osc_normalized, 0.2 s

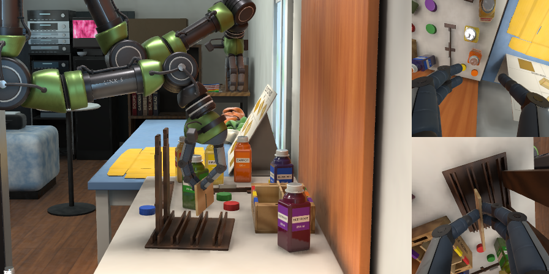R 432 -141 120, -10 5 -99, -96 26 11, 0, tips 0 -8 144, 12 8 146, -12 8 147. L 512 423 282, 0 0 -100, -17 98 0, 60, tips 0 39 146, 12 -38 147, -12 -38 147. Base. Camera 475 -1487 425, -2 99 -15, 100 2 0

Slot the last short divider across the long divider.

[0.163, 0.091, 0.089, -0.002, 0.024, -0.327, 1.00, 0.000, 0.000, 0.000, 0.000, 0.000, 0.000, 0.000, 0.000, 0.000, 0.000, 0.000, 0.000, 0.000, 0.000, 0.000, 0.04, 0.000, 0.000, 0.000, 0.000, 0.000, 0.000, 0.000, 0.000, 0.000, 0.000, 0.000, 0.000]
